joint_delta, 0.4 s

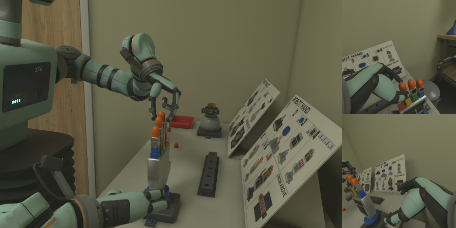R joints 33 53 -4 81 137 -70 25, 571 -281 152, -11 92 -38, 98 16 8, 63, tips 12 1 104, 18 77 105, 3 77 105. L joints 81 21 -38 95 75 -107 114, 559 -87 241, -2 -48 -88, -100 -1 2, 13, tips 13 -21 104, 14 -55 105, 6 -37 55. Torso joints 188. Base. Camera 707 -669 411, -21 94 -26, 97 22 4

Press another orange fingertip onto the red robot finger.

R500500500500500500500501t500500500m500500500 L503500500500503497503504t500502500i498495500m499500507 B500500500
